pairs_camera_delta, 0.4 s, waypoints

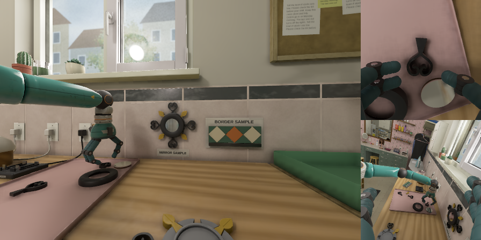R 239 -322 209, -99 7 16, 13 -32 94, 126, tips 0 -75 146, 12 74 147, -12 74 147. L -293 157 492, 0 100 7, 46 -7 89, 53, tips 0 36 134, 12 -34 134, -12 -34 134. Base. Head 6 0. Camera 1041, 0 -100 0

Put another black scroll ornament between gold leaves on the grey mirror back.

R: position x=+0 y=-1 z=+0 rotation rx=+0.1 ry=+0.0 rz=+0.0 | L: position x=-2 y=+20 z=+0 rotation rx=-3.5 ry=-0.1 rz=-0.3 grip=-5 thumb thumb_x=+0 thumb_y=-3 thumb_z=-4 index index_x=+0 index_y=+2 index_z=-3 middle middle_x=+0 middle_y=+2 middle_z=-3 | base forward=+0 left=+0 turn_left=+0.0
